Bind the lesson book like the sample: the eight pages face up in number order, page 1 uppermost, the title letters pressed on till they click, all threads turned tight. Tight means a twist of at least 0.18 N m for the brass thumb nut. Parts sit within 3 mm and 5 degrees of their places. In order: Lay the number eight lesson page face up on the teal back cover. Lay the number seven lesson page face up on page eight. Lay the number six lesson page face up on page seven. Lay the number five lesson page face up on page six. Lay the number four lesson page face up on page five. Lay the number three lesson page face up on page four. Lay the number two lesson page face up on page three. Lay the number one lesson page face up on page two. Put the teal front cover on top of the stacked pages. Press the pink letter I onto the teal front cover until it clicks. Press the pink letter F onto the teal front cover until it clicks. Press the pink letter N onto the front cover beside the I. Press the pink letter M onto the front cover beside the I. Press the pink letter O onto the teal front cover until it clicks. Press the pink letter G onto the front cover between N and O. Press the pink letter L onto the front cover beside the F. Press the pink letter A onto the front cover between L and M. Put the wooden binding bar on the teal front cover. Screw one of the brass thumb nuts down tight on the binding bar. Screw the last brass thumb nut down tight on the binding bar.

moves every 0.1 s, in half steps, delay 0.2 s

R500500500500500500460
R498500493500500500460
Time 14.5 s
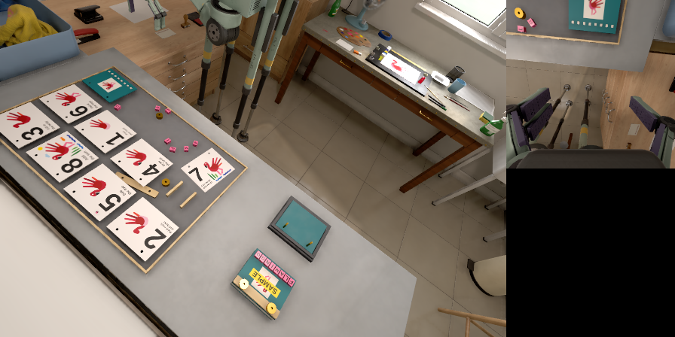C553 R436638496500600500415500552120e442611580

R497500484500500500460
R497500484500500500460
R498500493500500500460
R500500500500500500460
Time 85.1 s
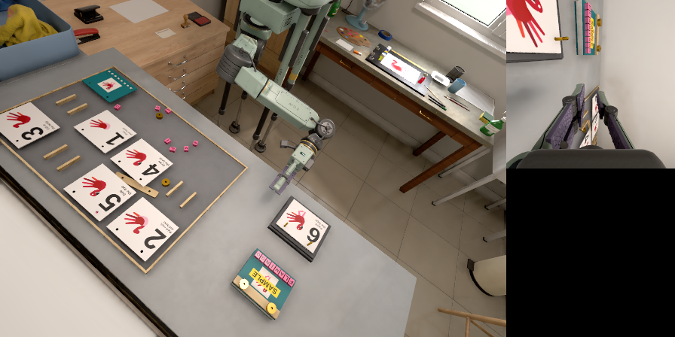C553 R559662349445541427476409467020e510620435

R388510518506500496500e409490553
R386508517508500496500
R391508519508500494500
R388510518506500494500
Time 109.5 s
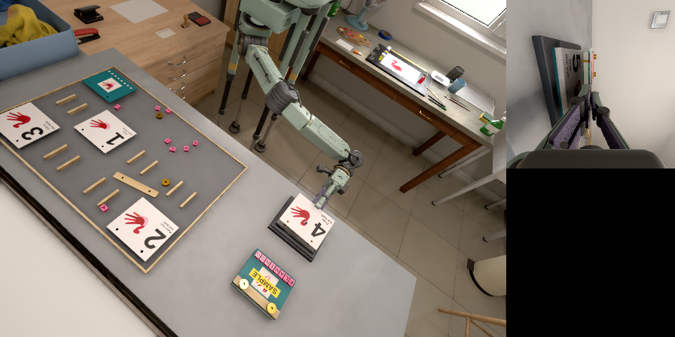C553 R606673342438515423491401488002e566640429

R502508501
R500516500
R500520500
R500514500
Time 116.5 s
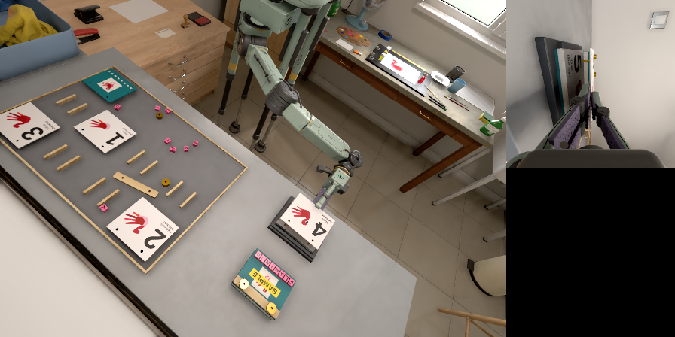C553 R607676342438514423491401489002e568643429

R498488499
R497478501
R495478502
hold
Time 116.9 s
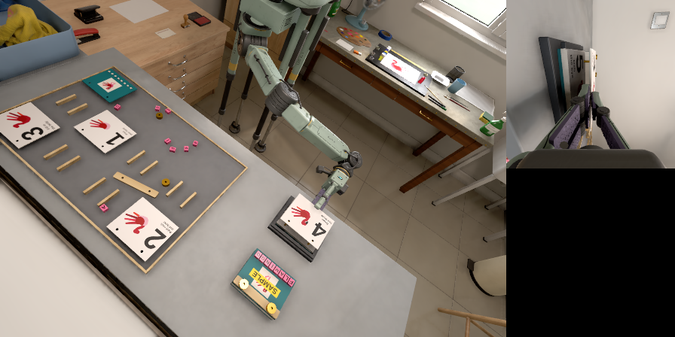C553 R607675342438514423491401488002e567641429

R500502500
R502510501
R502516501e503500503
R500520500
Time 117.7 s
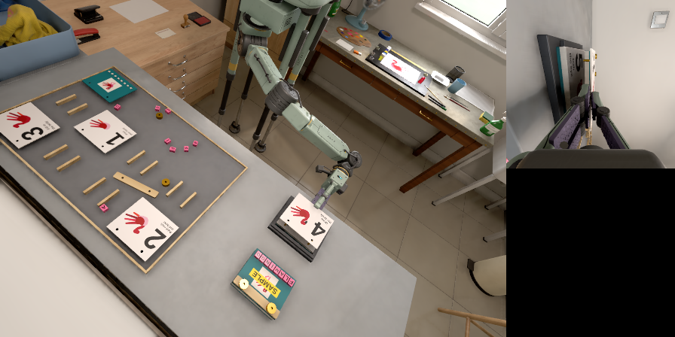C553 R606676343438514423492401489002e567642429

R499480497
R495460496504500499500
R471446503508498494500
R445444510512496489500
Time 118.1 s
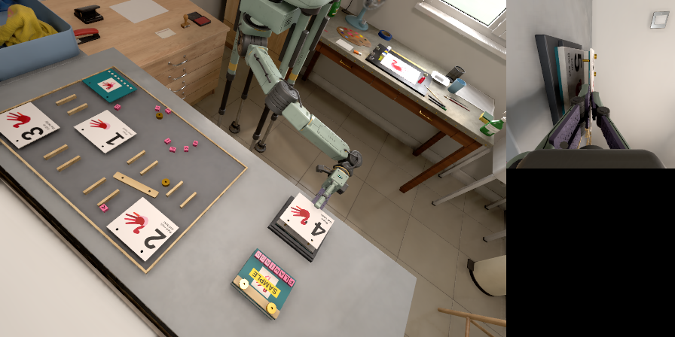C553 R606671342438516423491401486002e566640429

R419450518518496485500
R407458524523498483500e378442497
R399470528523500483500e375450507
R396478529521500484500e378460514
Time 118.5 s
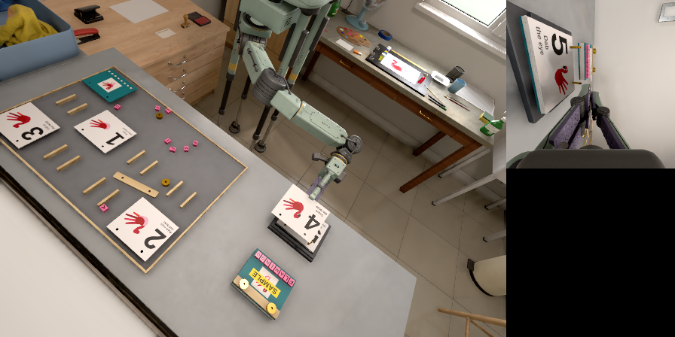C553 R592662346443531424482405475002e544628427

R392486530520500486500e378470522
R391490532520500486500e379478529
R392494534520500486500e386486534
R393494532519500488500e390490542
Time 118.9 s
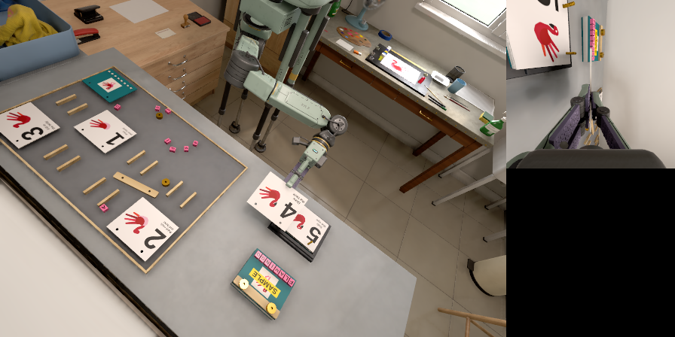C553 R570659353448547429472412462002e519621432

R393494532519502488500e396492548
R392496534519502488500e398496553
R392496534517500489500e403498559
R391500533514500490500e408504563
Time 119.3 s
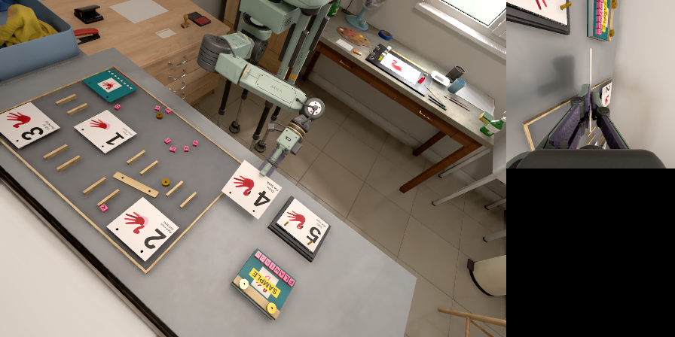C553 R545657361454563437463422449002e497619442

R391504532e415506567
R396508531e422506570
R396512531497500503500
R396516531492500506500
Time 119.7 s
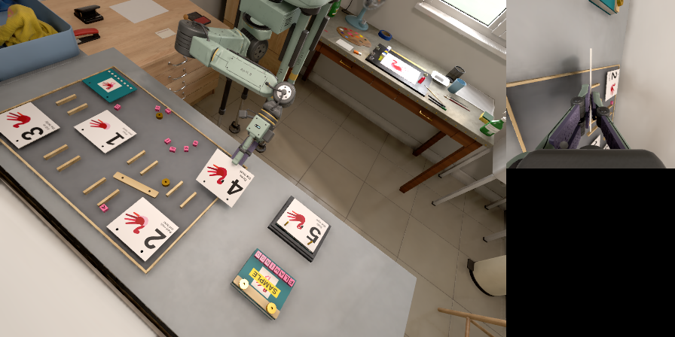C553 R523658368456567440461425446002e478620456

R396520531486502510500
R398524532483502513500e443512584
R398524530482500515500
R396524531482500515500
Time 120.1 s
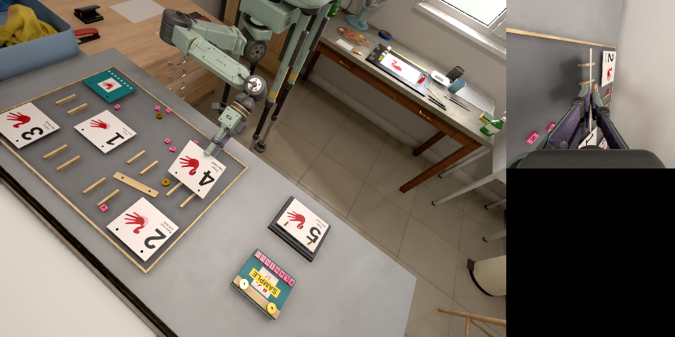C553 R504662374452558434466419453002e465624473

R396524531480500514500
R398524530480500514500e463526593
R400526530481500512500e469530593
R407528529483500513500e477532583
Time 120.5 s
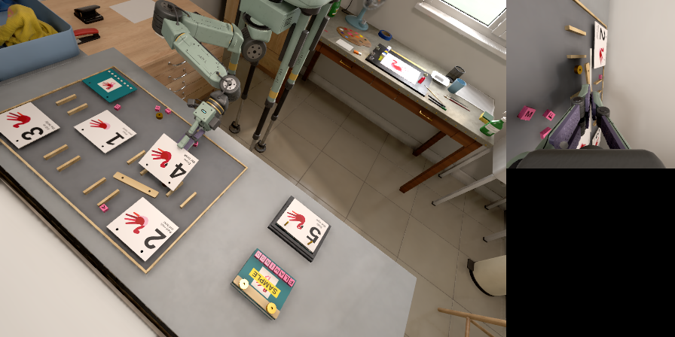C553 R482667381447543427475410465002e456629493

R433532521487500508500
R460534511492500506500
R483524505
hold
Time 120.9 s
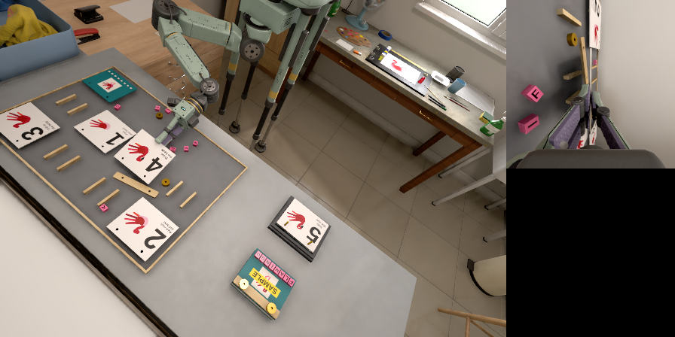C553 R467674385445532423481405474002e452636506

hold
hold
R500512500503500497500
R500524500508502494500
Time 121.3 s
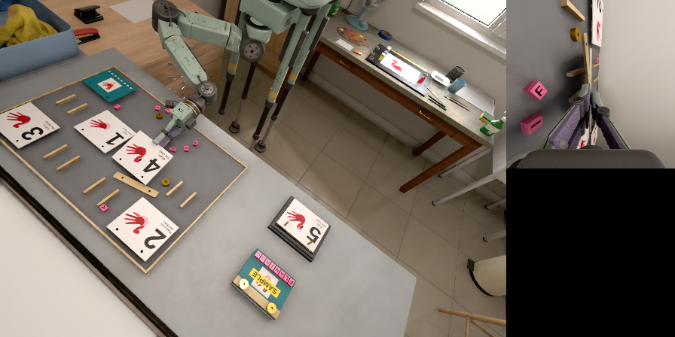C553 R467675385444532423481405474002e452637506

R498528499517502489500
R498524499525500483500
R498522499531500479500e505460491
R499520497531500477500e507460487
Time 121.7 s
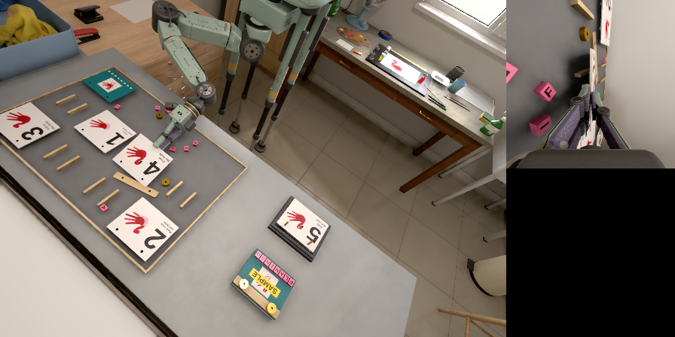C553 R466680385448546429473411462003e452636505

R499520497531500477500e507466486
R501518498526500481510e508474484
R501512498515500488500
hold
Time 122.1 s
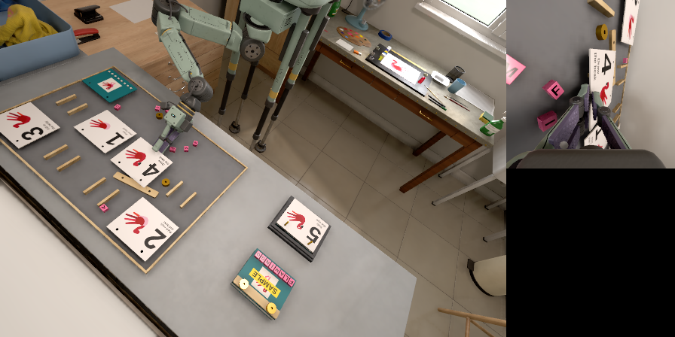C553 R466684385455565438462424448005e454629502

hold
R499498502
R502494505
R506490508
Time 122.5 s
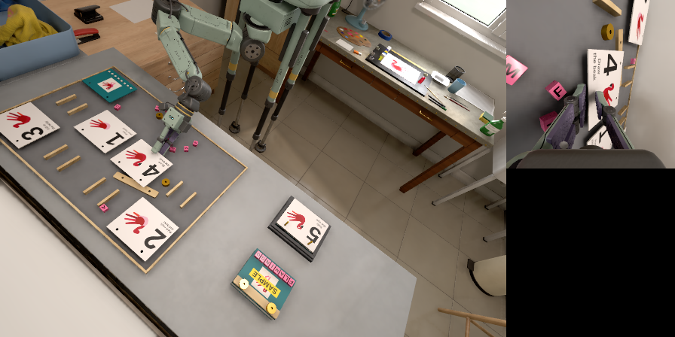C553 R466684385456567440460426446016e454629502

R509488512
R509488512
hold
R501498503
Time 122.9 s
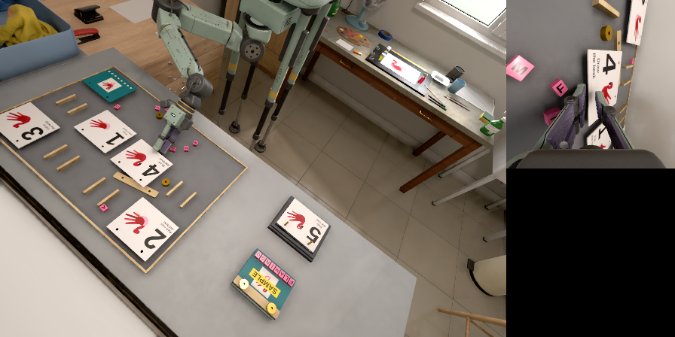C553 R468682387456567440460426446016e454627503

hold
hold
R502492505500500500503
R507484511502500501504
R511480512
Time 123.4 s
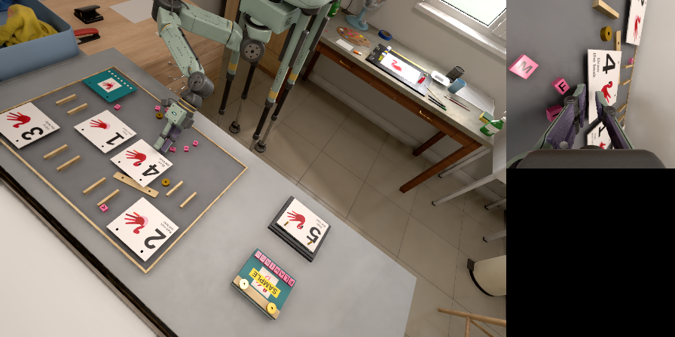C553 R468681388456567440460426446017e454627504

R509482510500500500500
R504488508
hold
hold
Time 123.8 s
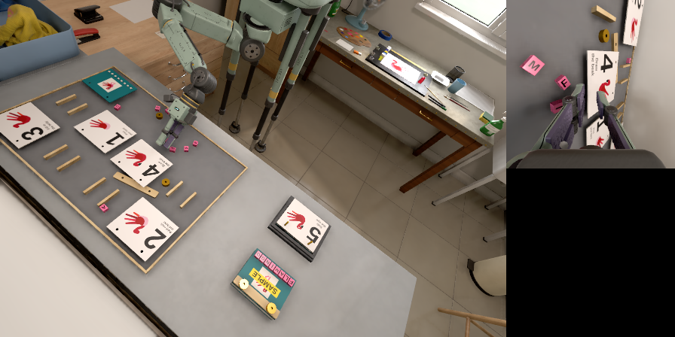C553 R470678390456567440460426446020e454625505

hold
R494510492
R491518484
R488522481
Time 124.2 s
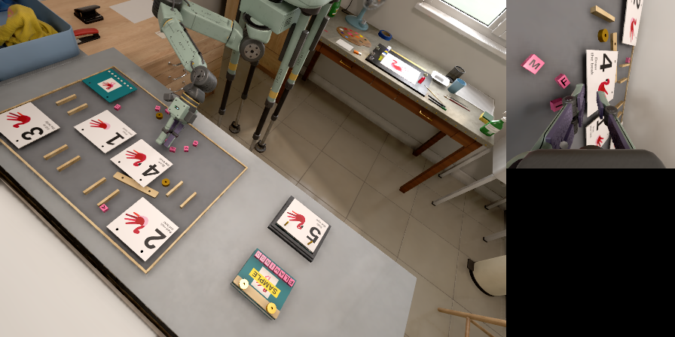C553 R469678389456567440460426446020e454625505

R488520481
R488520481e501506485
R488520481
R490514486
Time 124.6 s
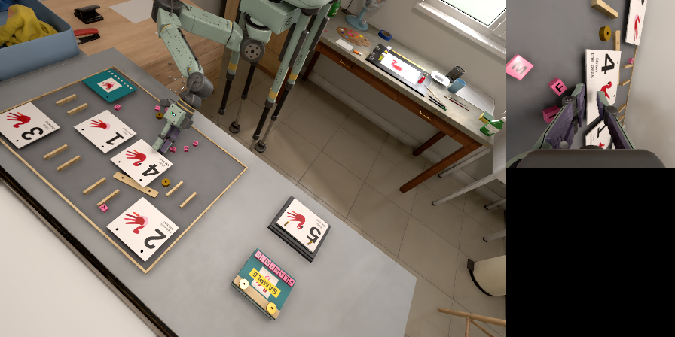C553 R467683385456567440460426446020e454628502

R494506492
hold
hold
R500500500500498500480
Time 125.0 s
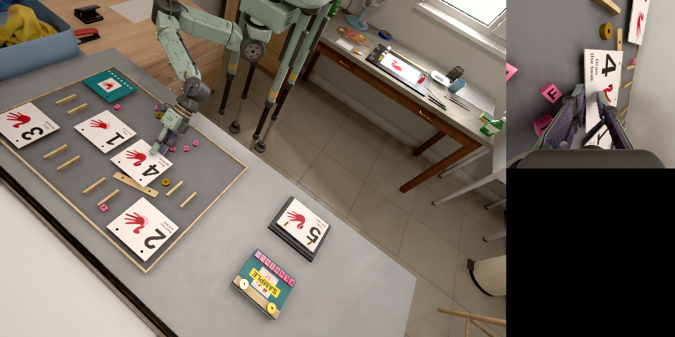C553 R465685383456567440460426446020e454629501

hold
R500500500500500500500
hold
hold
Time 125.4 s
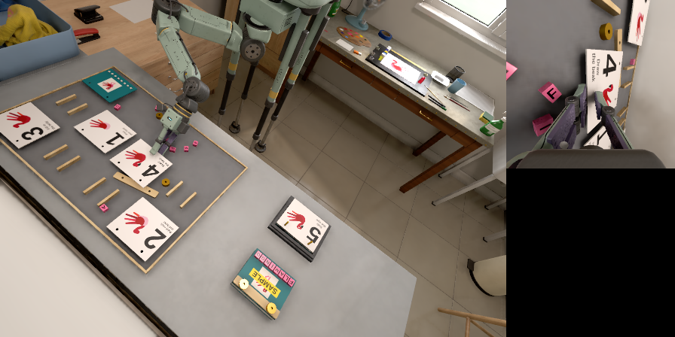C553 R465684383456567440461426446010e454629501

hold
hold
hold
hold
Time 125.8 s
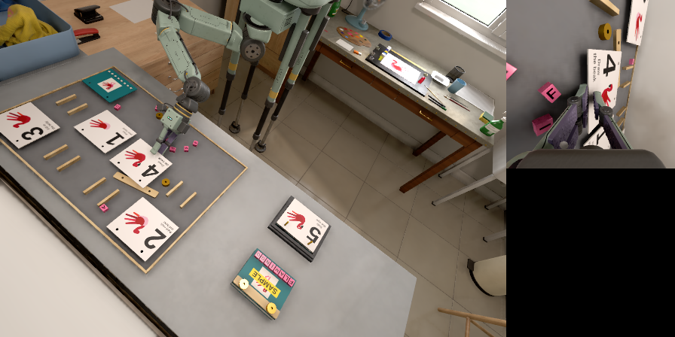C553 R465684383456566440461425446008e454629501

R498476499497500501500
R501446498494500504500
R507416498488500509500
R521404495486500510500e511454504
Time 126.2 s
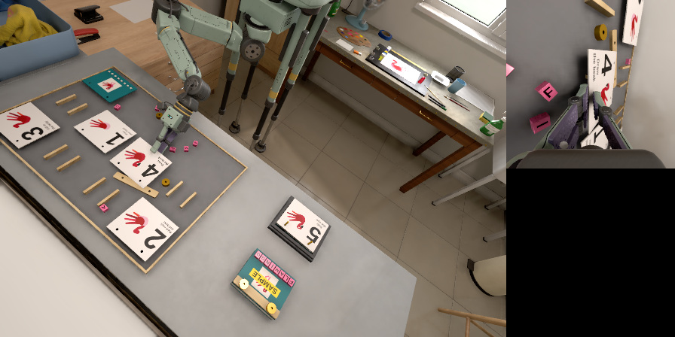C553 R465679383455564438463423448005e454627502

R552422485488500509500
R586452473491500507500
R604480469494500506500
R609492468494500504500e533488408
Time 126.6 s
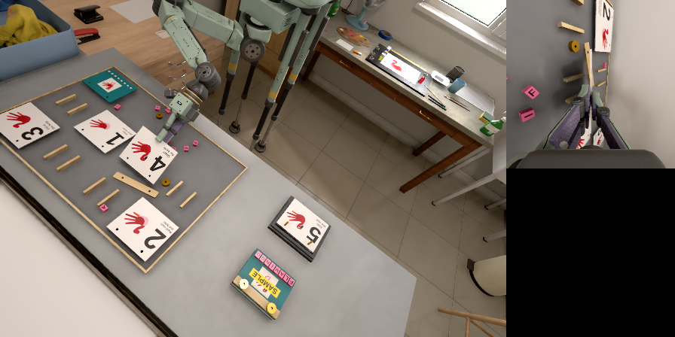C553 R476663380451555433468417455002e457620497

R611496467494500504500e541488402
R614498466494500504500e549490398
R613498468494500504500e554496400
R613496468494500504500e562498403
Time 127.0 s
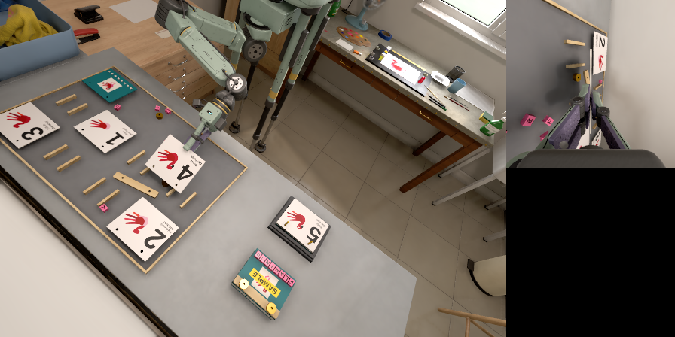C553 R498662373449551431470414459002e465618477

R611498469495500502500e569500408
R609496468495500502500e573500413
R609496468494500504500e581502416
R613498468494500504500e588506419
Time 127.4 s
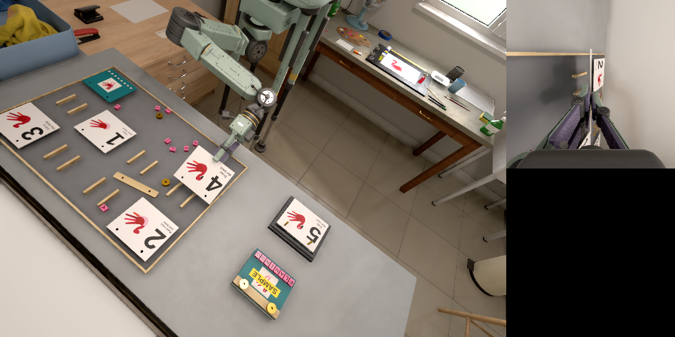C553 R521661366447547429472412462002e478618458

R613498468494500504500e592506426
R609498468495500502500e593510435
R611496469495500502500e600512440
R611498469494500504500e602514447
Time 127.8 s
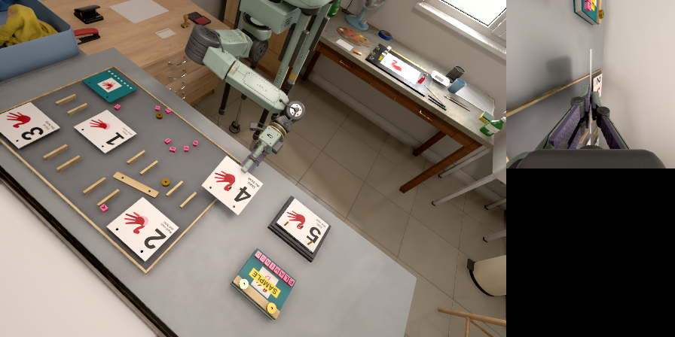C553 R548661358446542428475409466002e497619441

R613496468494498504500e605514454
R613498470494498504500e609516462
R611498469492498504500e611518469
R611502469492500506500e614520477
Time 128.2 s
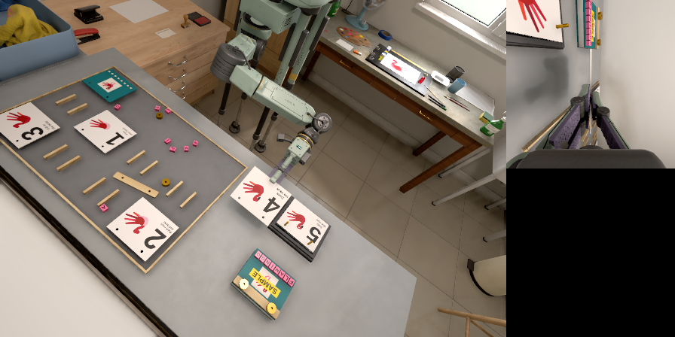C553 R571660352444538426478407469002e519622431

R611506467488500509500e620526483
R609514468483498511500e622534490
R604524469478498514500e623544499
R595536470478498515500e621554507
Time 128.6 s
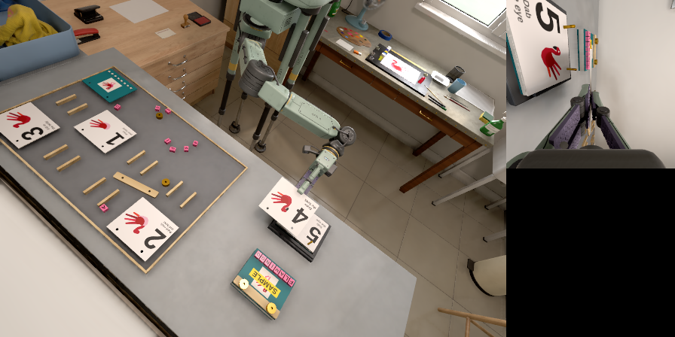C553 R591662345442529424483404477002e545628427

R564544480483498513500
R533546490
R510532495497498503500
hold
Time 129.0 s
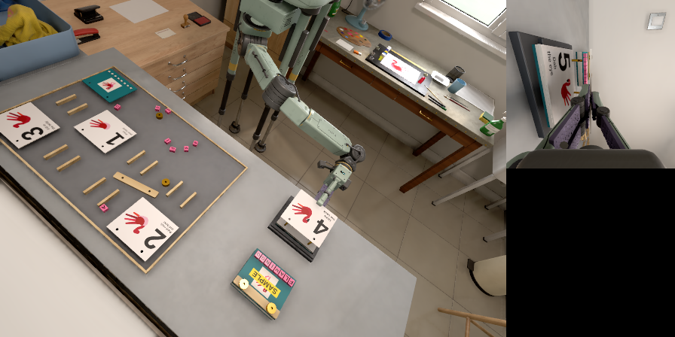C553 R605670341440515421491401488002e564638428

hold
hold
R499506502
R501512504
